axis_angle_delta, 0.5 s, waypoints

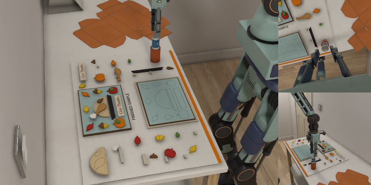R 381 -265 166, 0 1 -100, -1 -100 -1, 46. Base. Camera 711 1060 1018, -14 -74 -66, -98 20 -1

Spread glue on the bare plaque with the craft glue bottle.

position: 0.1 -0.2 -5.6; rotation: -0.72 -0.63 -0.30 0.2
base: 0.0 0.0 0.0
